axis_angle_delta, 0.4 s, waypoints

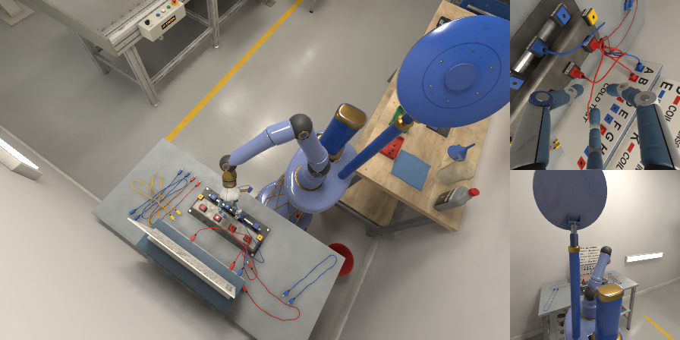R 486 -221 221, 55 44 -71, 76 11 64, 41, tips 0 -28 146, 24 14 147, -25 14 146. Base. Camera 660 -78 1315, -35 -15 -92, -54 84 7

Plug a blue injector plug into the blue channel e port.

position: 0.0 0.0 0.3; rotation: 0.80 -0.01 0.60 0.4; thumb: 0.0 0.0 0.0; index: 0.0 0.0 0.0; middle: 0.0 0.0 0.1
base: 0.0 0.0 0.0
